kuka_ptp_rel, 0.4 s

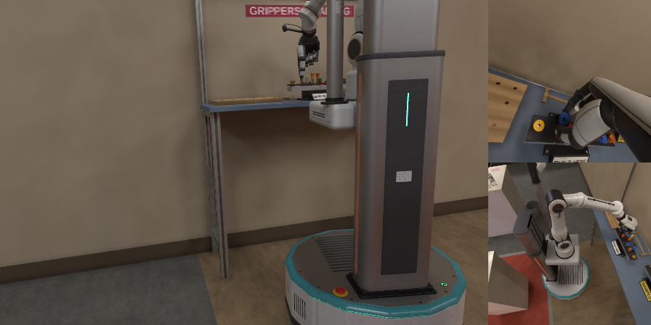R joints -18 -5 124 -44 34 45, 571 120 982, 4 0 -100, 99 -16 4, 21, tips 31 35 177, 30 97 179, 8 57 91, -14 54 84, -30 53 77. Torso joints 455. Base. Camera -1214 513 934, 98 -4 -21, -5 -100 -5

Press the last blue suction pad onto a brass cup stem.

PTP_REL {A1 0.08, A2 -1.83, A3 -2.45, A4 2.77, A5 4.16, A6 -5.72}
GRIP(22.0)
